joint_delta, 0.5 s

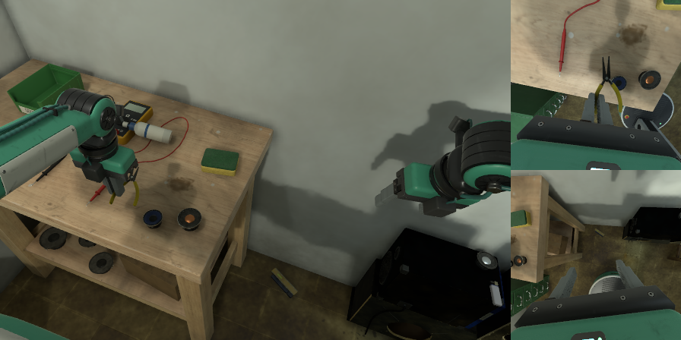R joints 109 8 -95 101 -88 73 -101, 518 126 219, 26 20 -94, 28 -95 -12, 77. L joints 27 106 -40 97 102 -75 0, 404 683 117, 1 0 -100, 5 -100 0, 6. Torso joints 562. Camera 68 290 707, 64 17 -75, 34 -94 7

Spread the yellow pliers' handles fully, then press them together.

R490469482636199363576459 L477477635688476427940494
